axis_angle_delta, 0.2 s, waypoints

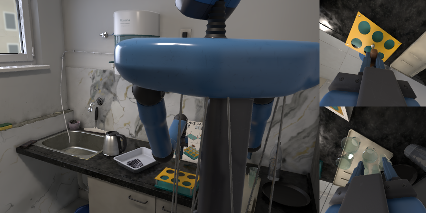R 563 -441 145, 0 0 -100, 10 -100 0, 56. L 521 -9 188, 0 1 -100, -22 -98 -1, 17. Base. Camera -789 300 810, 96 -14 -23, -14 -99 2

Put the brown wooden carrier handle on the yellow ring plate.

right position: 0.0 0.1 0.0
left position: -0.6 0.1 -0.7; gripper: 0.0
base: 0.0 0.0 0.0
